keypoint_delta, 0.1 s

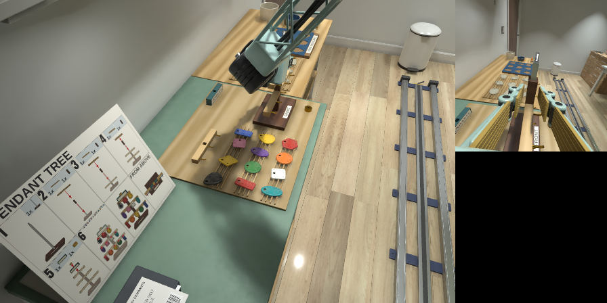R 171 561 1052, 33 37 87, 93 0 -36, 36. Base. Camera 1656, 0 68 73, 100 0 0

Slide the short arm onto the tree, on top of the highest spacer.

R499499496500500500500500500 B500500500
